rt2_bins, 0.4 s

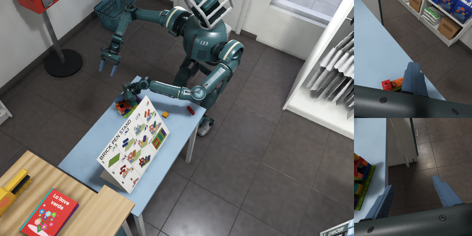R 553 -329 116, 69 18 -70, 26 -97 0, 72. L 648 -131 102, 67 -47 -57, -57 -82 0, 0. Base. Camera 1188 724 1447, -43 -33 -84, -66 75 5

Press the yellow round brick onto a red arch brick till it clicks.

0 128 128 128 128 128 128 87 127 128 139 127 126 128 227 128 128 128
